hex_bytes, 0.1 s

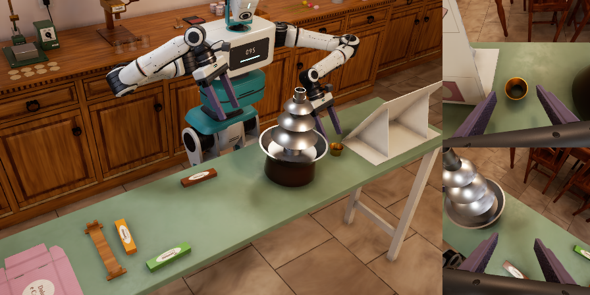R 27 694 1161, 41 88 -24, -51 0 -86, 76. L 456 943 1375, 41 81 -42, -72 0 -69, 84. Base. Camera 1017, 0 59 81, 100 0 0

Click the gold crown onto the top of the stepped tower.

8008008008008008006738017FB804800800800574800800800
